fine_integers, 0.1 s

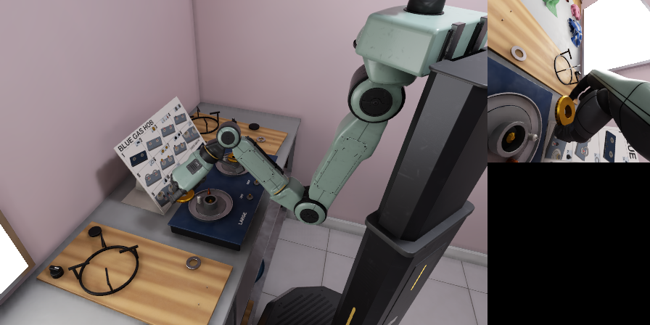R 426 372 150, 46 13 -88, -26 96 1, 43, tips 20 14 149, 20 97 150, 8 54 76, -14 51 67. Base. Camera -322 630 865, 66 -44 -61, -54 -84 1
42585,37188,14967,-3480,26267,1017,4256,1980,1400,14853,2018,9728,14982,813,5403,7573,-1379,5139,6738,0,0,0

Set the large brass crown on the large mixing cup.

41822,32308,14745,-3953,26288,1098,2741,2215,4638,14248,2346,6523,14372,816,5325,7638,-1377,5143,6731,2,-1,0
